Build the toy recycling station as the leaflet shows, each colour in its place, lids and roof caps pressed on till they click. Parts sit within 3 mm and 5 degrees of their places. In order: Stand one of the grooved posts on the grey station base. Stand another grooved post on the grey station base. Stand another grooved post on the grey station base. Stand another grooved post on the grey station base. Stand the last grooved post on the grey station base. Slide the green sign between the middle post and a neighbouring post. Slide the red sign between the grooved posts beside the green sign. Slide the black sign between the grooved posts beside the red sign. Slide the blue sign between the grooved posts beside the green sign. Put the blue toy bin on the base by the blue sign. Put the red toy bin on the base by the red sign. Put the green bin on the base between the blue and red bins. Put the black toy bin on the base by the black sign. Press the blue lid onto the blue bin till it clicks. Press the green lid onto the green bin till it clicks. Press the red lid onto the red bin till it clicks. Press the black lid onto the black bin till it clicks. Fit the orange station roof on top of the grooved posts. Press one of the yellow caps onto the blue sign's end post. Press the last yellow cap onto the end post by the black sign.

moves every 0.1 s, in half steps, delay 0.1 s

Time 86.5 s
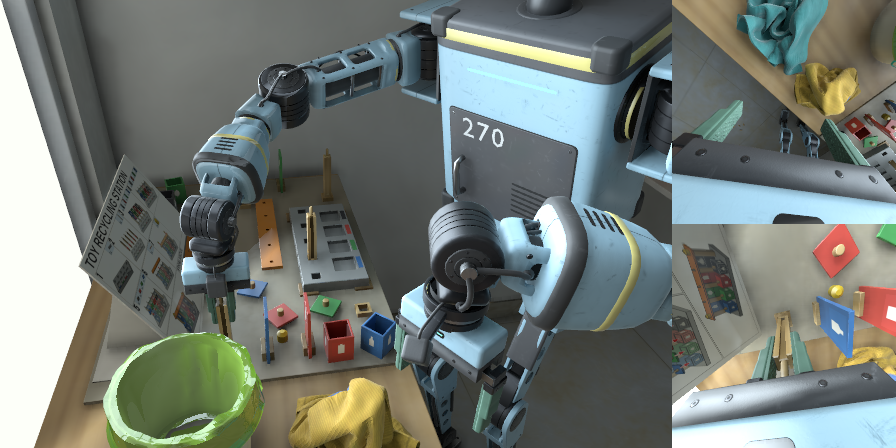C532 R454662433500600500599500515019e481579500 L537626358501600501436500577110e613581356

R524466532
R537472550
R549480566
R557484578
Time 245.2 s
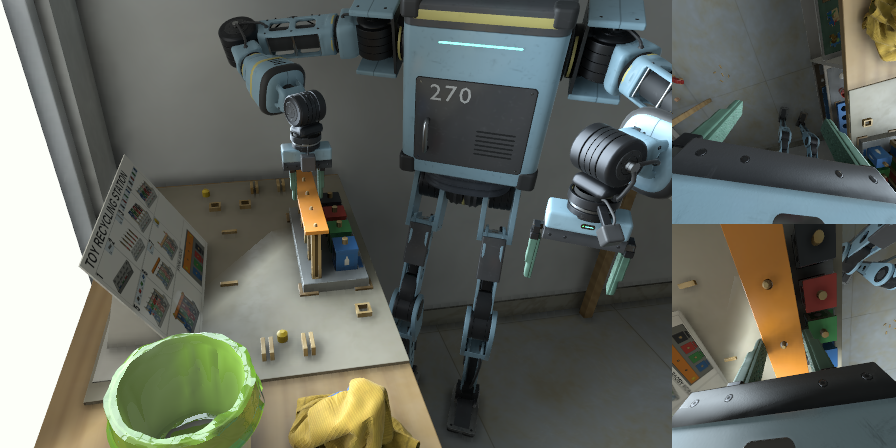C532 R490651523500600499599500515049e449577585 L597626412500600501407500536110e665581447

hold
R500502500
hold
R500500500
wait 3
R500500500500500500515
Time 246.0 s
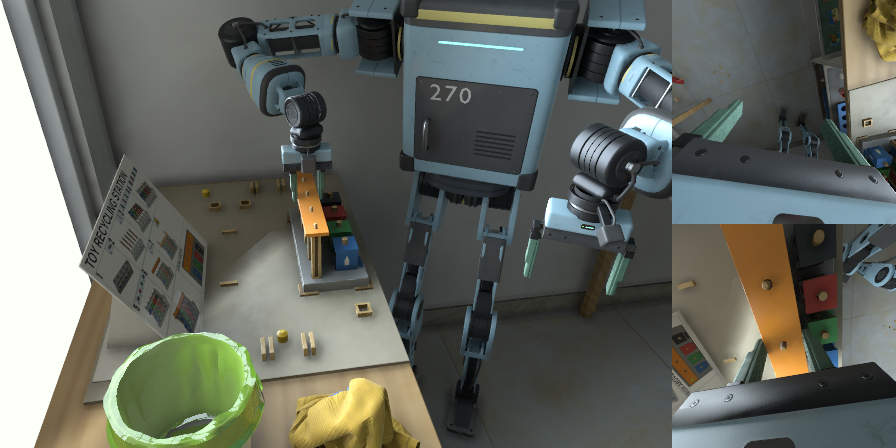C532 R490652523500600499599500515049e449577585 L598626412500600501407500536110e665581447

hold
hold
hold
hold
R500488500
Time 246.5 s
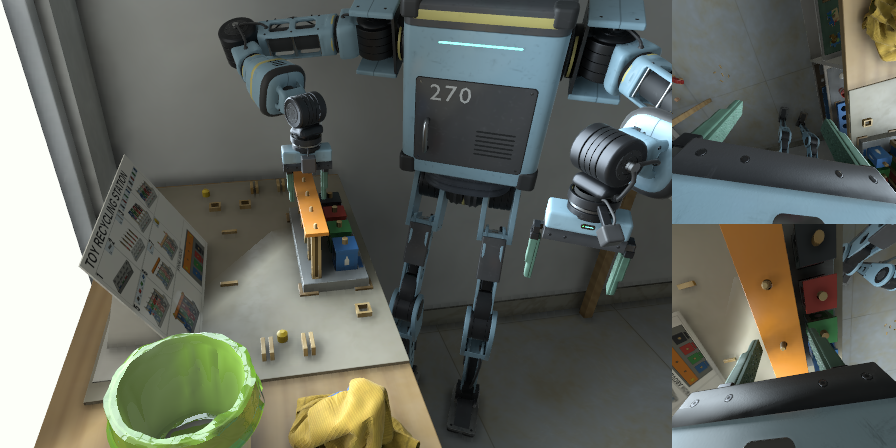C532 R490652523500600500599500515064e449577585 L597626412500600501407500536110e665581447

R499474501
R496466490499492499500
R494466473499484499478
R485472448501470499500
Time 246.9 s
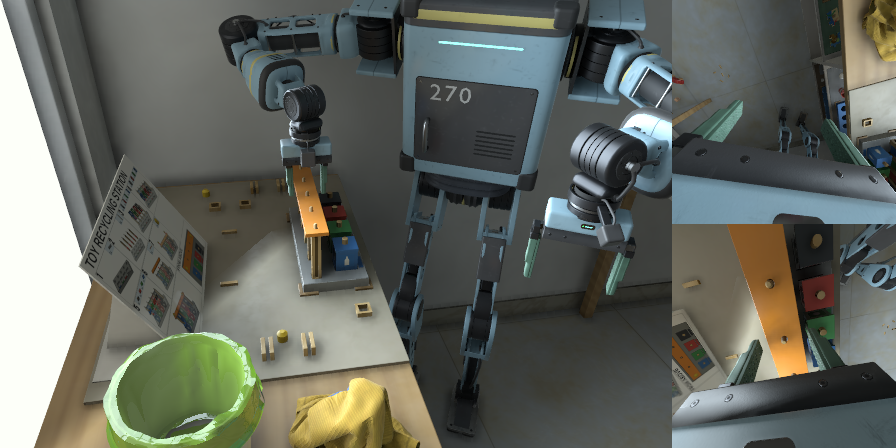C532 R489646521500600499598500519063e449575585 L598626412500600501407500536110e665581447

R478484425503458497500
R470494411501450499500
R466500406501446499500
R465510408500446500500e505510422
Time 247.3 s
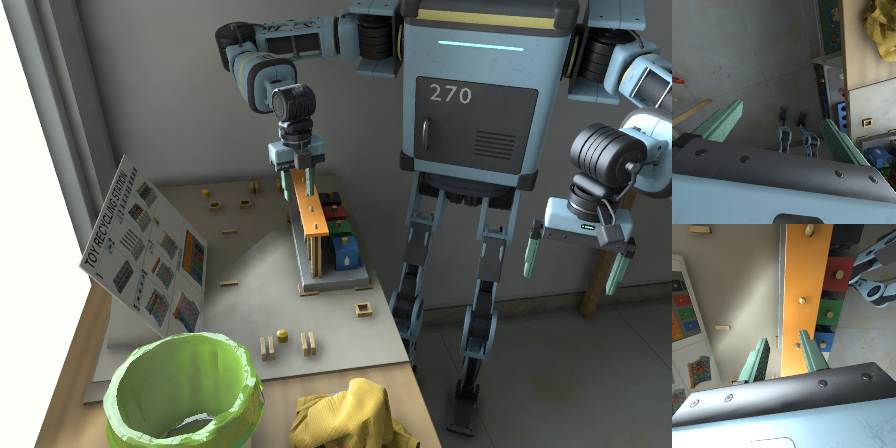C532 R485643507502600500589498546042e448577574 L598626412500600501407500536110e665581447

R468518408500446500500e509510424
R476530408500448500500e515516421
R485540409497448500500
R493552412497448500500
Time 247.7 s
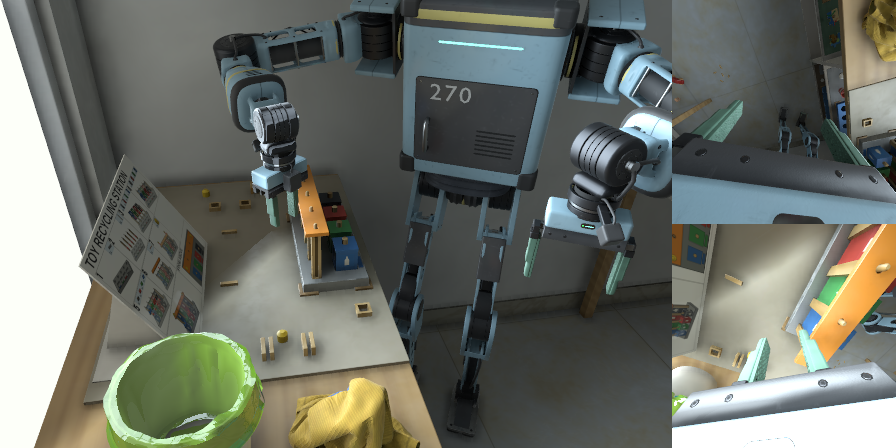C532 R478646486502600502564497577042e451580556 L597626412500600501407500536110e665581447

R500556416496450501500
R504560418496452501500
R505562417497452503500
R505564420497452503500
